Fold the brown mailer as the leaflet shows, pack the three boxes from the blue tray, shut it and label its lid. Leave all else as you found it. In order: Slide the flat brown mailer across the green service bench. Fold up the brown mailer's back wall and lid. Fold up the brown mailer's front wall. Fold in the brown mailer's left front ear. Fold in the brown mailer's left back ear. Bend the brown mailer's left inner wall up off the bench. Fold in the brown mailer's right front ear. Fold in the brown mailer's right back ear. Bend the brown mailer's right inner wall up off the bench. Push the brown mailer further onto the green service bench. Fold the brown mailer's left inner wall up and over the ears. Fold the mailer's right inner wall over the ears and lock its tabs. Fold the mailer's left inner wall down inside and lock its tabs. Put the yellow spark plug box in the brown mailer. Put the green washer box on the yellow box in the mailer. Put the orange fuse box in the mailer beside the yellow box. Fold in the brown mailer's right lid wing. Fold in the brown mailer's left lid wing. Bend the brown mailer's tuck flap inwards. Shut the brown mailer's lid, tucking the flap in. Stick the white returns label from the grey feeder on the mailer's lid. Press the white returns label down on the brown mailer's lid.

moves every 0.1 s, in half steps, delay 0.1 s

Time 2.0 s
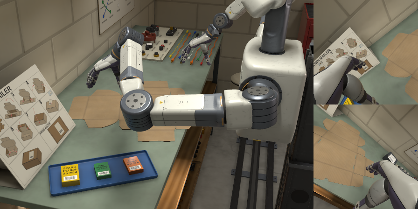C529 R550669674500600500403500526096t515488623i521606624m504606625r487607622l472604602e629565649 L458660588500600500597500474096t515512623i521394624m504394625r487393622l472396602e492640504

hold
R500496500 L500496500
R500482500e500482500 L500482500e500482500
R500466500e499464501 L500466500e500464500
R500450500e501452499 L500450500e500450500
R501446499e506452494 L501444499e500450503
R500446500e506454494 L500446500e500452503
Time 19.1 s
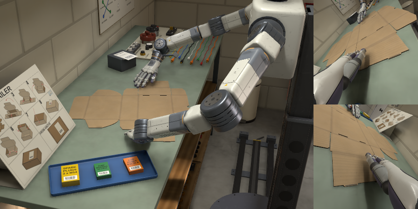C529 R502723719497599484444485418030t555604574i527644595m503654600r482646597l460623585e587646742 L494723572503599516525515404030t555396574i527356597m503346601r482355597l460377585e552637500

R597502497i501500500r500499501 L537502499498504499500i500500499m503504505
R595502494501502498500i500500502 L537504499498504499500i500501500
R595504492m503496505 L536504497498506499500
R597504491501502498500i499498503m503496505 L536504497i500499500
R599504491m503495506 L537504499498506499500i500499500m504504505
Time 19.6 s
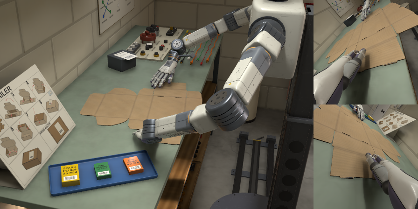C529 R524723718497599484442485420031t555604574i527645595m503655600r482645597l460623585e608641753 L502723572503599516523515404030t555396574i527357597m503346601r483355597l460377585e556635497

R586504490 L535504499
R566504491501500498500m503496505 L529504499
R549504491 L524504498m504504504
R539504490m504495505 L526504497m504505505
R532504489m504494506 L528504497
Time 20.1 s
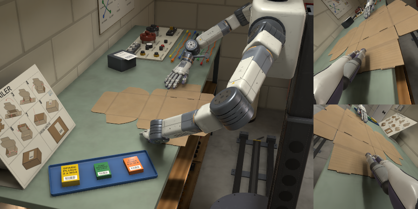C529 R539723716496599484441485420030t555604574i527643597m504654601r482645597l460623585e620636756 L509723572503599516522515404030t555396574i527356597m504346601r483355597l460377585e558633495

R525504491 L524504498
R517506495501498498500m504495505 L516504498
L510504499
hold
Lm504504504
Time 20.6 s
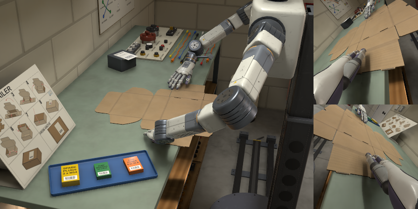C529 R542723715496599484441485421029t555604574i527643597m504653602r482645597l460623585e622635757 L512723571503599516522515404030t555396574i527356597m504347602r483355598l460377585e559632494

R506504498m504495505
R504500499 L502502499498504501500
R498482507m505495505 L495484497502504501500
R485462514502498499500m504495505 L489466499510502506500
R448460522493496506500m502496504 L494448510528498513500m501501501
R414474520485494514500m497503497 L507446527543494522500m498497497
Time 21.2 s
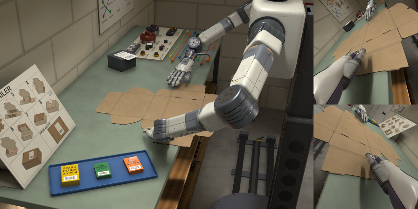C529 R538718717496598483442483420026t555604574i527643597m508648607r482645597l460623585e621633757 L510717572499597525520524405028t555396574i527356597m508350606r483355598l460377585e562630492

R384500516478492520500m497504496 L536458551542492520500m497497497
R374520510477492523500m497505496 L562476573535490514500m497497497
R384528506479492522500 L573486580525490508500
R396528507480494520500m499501499 L571490574522492507500
R417532505484496517500m500501499 L570492571520492505500
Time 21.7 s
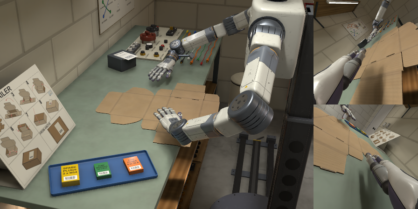C529 R510720719481591464453459422029t555604574i527643597m505654602r482645597l460623585e598650745 L523710589486586550523552418030t555396574i527356597m504347602r483355598l460377585e572635490

R445546502490498511500m500502497 L580494578520490505500
R473550501m500502498 L588498584516486504500
R492532502501500502500m500502497 L595506585507482502500
L598514584498480499500
Rm500501499 L598516582495478497500
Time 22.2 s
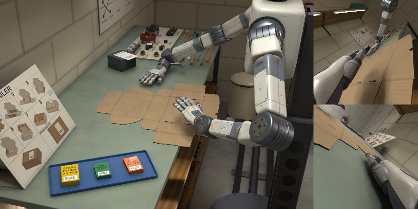C529 R502728719476588459456452424030t555604574i527643597m505655601r482645597l460623585e585657733 L544711609477580555532560426030t555396574i527356597m504347602r483355598l460377585e594655497

Rm500499501 L600518583495478497500
Rm500498502 L595520578493478498500
Rm500499501 L589524570488482495500
L571536550483488490500e584526569
L555548527478494485500
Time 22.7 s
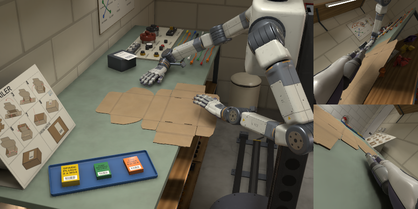C529 R502728719476588459456453423029t555604574i527643597m505654601r482645597l460623585e585657734 L567717627472586543546551428030t555396574i527356597m504347602r483355598l460377585e626669517

L538556511473498482500
Rm500499501 L528552503475500482500
L515536500485500490500
L506520500
L500512500
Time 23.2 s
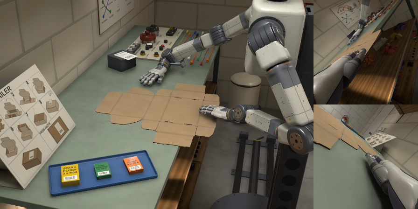C529 R502728719476588459456453423029t555604574i527643597m505653602r482645597l460623585e585657734 L573727628481594529551534421030t555396574i527356597m504346601r483355598l460377585e627672521

L500514500i500499499
L500516500
L500514500i501499499m501502502
Li500500499m501503503
Lm501503503
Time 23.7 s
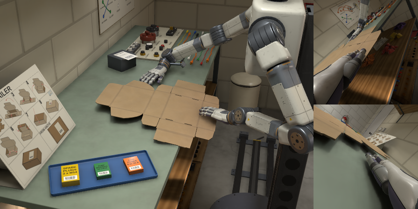C529 R502728719476588459456453423029t555604574i527643597m505653602r482645597l460623585e585657734 L573730628480594529551535422031t555396574i527355595m504345600r483354596l460377585e628672522

Li500501500m501503504
Li500501501r499502502
L500504500
L500506500r499503503
L500510500m501503504
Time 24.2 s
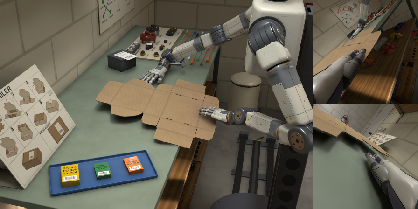C529 R502728719476588459456453423029t555604574i527643597m505653602r482645597l460623585e585657734 L573730628480593530551535422030t555396574i527356596m504346601r482354596l460377585e628672522

Lm501504504
Lm501503503
Lm501502502
Lm500502503r500502503
hold
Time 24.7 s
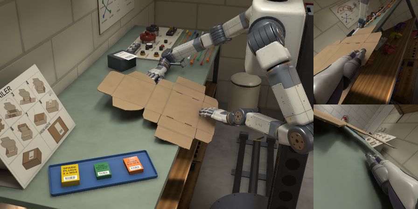C529 R502728719476588459456453423029t555604574i527643597m505653602r482645597l460623585e585657734 L573731628480594529551535422030t555396574i527356596m505346602r482355597l460377585e628673522

hold
L500500500m500502502r500502502
L500498500m500501501r500502502
L500498500m501500500r500501501
Lm500501501r500502502
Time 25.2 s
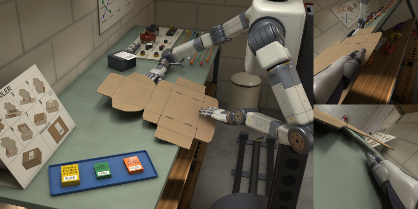C529 R502728719476588459456453423029t555604574i527643597m505653602r482645597l460623585e585657734 L573730628480594529551535422030t555396574i527356596m505346602r482355598l460377585e628672522

Lm500501501
Lm500501501
R499502498 Lm500502501r501502502
R494500470500494500500
R487500433500486500500 Lm500503502
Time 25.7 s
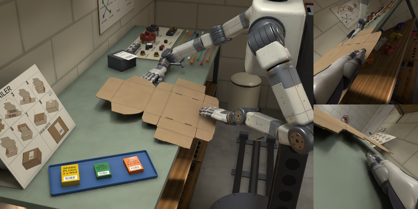C529 R502728718477588459457453423029t555604574i527643597m505653602r482645597l460623585e585657733 L573730628480593529551535422029t555396574i527356596m505347601r482355597l460377585e628672522

R479500404500482500500 Lm500503503
R478500400499480498500 Lm500501502
R479500404500480500500 Lm500501501
R480498408500482500500 Lm500502502
R482500416500484500500 Lm499503503
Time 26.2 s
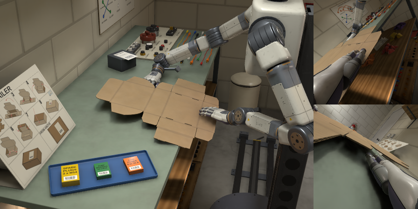C529 R497728694484588456470453417029t555604574i527643597m505653602r482645597l460623585e578658727 L573730628480594529551535422029t555396574i527356596m505347601r483355597l460377585e628672522

R484500430500486500500 Lm499504504r500502503
R490500455500490500500 L499496498
L499484498
L491456506497498497500m499503504
R500500500 L480428520497494497500m500501502r500500499
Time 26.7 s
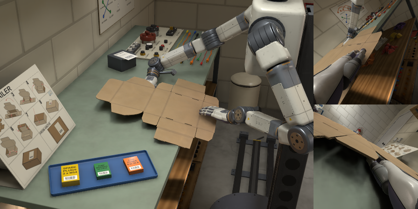C529 R495728684487588455476453415029t555604574i527643597m505653602r482645597l460623585e574659722 L573726628481594529552534422028t555396574i527356596m504350605r483357600l460377585e627672521

L452428544494482493500m500498498r500499498
L425450567490472492500m500496497r500498498
L412482581487468489500m500497497e476576645
L419510577486470487500e443566629
L445532552489478490500e434542571
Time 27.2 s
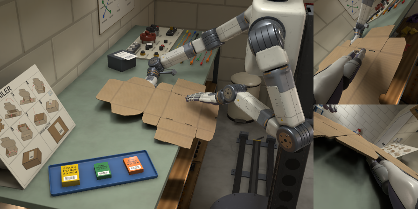C529 R495728684487588455476453415029t555604574i527643597m505653602r482645597l460623585e574659722 L556717643484597517569523432029t555396574i527356596m504349605r483355598l460377585e621686546

L475540521m500501500r500500499e446518516
L496540501m500501500e472504489
R501496498 L505540495m500498497r500500499e492500486
R506480492500494500500 L507542494m500498497
R513458486500486500500 L508542492m500499498
